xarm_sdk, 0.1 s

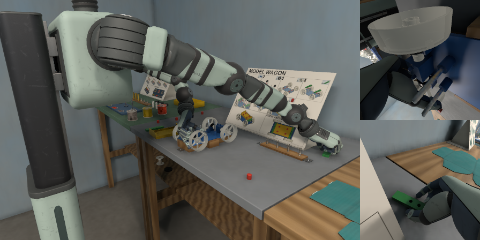R 731 -346 12, 55 14 -82, 25 -97 0, 18, tips 13 18 104, 13 61 105, 6 36 62, -9 34 56. L 376 -47 46, 23 -81 -54, 91 -1 40, 49, tips 13 3 105, 13 -80 106, 5 -38 53, -8 -37 46. Base. Camera -120 -728 374, 51 81 -28, 84 -54 -4
right.set_servo_cartesian([731.4, -346.0, 12.4, -180.0, -34.8, 14.6])
right.set_gripper_position(187)
right.move_thumb(12.9, 18.1, 104.2)
right.move_index(13.0, 60.5, 104.8)
right.move_middle(5.6, 36.4, 62.4)
right.move_ring(-8.6, 33.9, 55.9)
left.set_servo_cartesian([376.1, -46.9, 45.9, 143.2, 47.6, 60.5])
left.set_gripper_position(522)
left.move_thumb(12.7, 2.8, 104.8)
left.move_index(12.6, -80.4, 106.4)
left.move_middle(5.1, -38.1, 53.0)
left.move_ring(-8.3, -36.6, 46.5)
base.move(0.0, 0.0, 0.0)

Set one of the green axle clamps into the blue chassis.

right.set_servo_cartesian([731.3, -346.2, 11.6, -180.0, -34.8, 14.6])
right.set_gripper_position(168)
right.move_thumb(12.2, 21.0, 104.2)
right.move_index(12.0, 58.5, 104.8)
right.move_middle(5.6, 36.4, 62.0)
right.move_ring(-8.6, 34.0, 55.6)
left.set_servo_cartesian([376.5, -46.5, 46.0, 143.1, 47.6, 60.5])
left.set_gripper_position(361)
left.move_thumb(13.7, -9.2, 105.8)
left.move_index(12.6, -72.4, 107.4)
base.move(0.0, 0.1, 0.0)
